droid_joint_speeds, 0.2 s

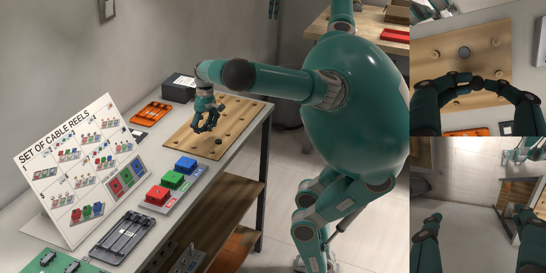R joints -61 99 115 97 110 -115 -75, 334 -508 275, 0 0 -100, 0 100 0, 126, tips 0 -75 146, 12 74 147, -12 74 147. L joints 136 74 -112 116 -75 67 126, 470 201 57, 1 -1 -100, 44 90 0, 16, tips 0 17 129, 12 -16 130, -12 -17 131. Torso joints 375. Base. Camera 58 1808 1058, 21 -82 -53, -97 -25 0

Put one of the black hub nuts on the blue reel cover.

[0.00, 0.00, 0.00, 0.00, 0.00, 0.00, 0.00, 0.00, 0.000, 0.000, 0.000, 0.000, 0.000, 0.000, 0.000, 0.000, 0.000, -0.06, 0.56, -0.10, -0.09, -0.06, 0.14, 0.05, 0.98, 0.000, 0.000, 0.000, 0.000, 0.000, 0.000, 0.000, 0.000, 0.000, 0.000, 0.000, 0.000, 0.00]
